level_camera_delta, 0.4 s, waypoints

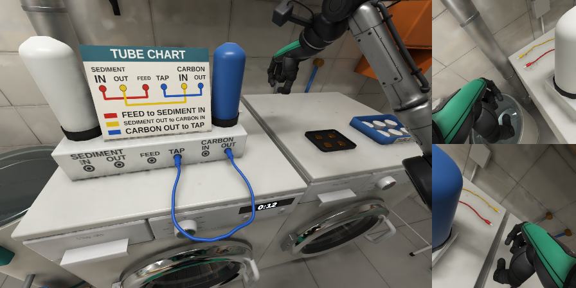R 179 162 457, 0 100 2, -19 -2 98, 18, tips 17 24 107, 17 70 108, 6 44 74, -10 41 66, -21 40 59. L -454 160 280, 13 99 3, 22 0 -98, 17, tips 17 -24 106, 17 -69 108, 7 -44 74, -10 -41 66, -22 -39 59. Base. Camera 319, 4 62 78, 100 -6 0

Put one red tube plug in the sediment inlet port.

R500499498500500500499t500500500i500500500m500500499l499500500 L500499498500500500499t500501500i500500500m500500500r500500500l500500499 B514497489
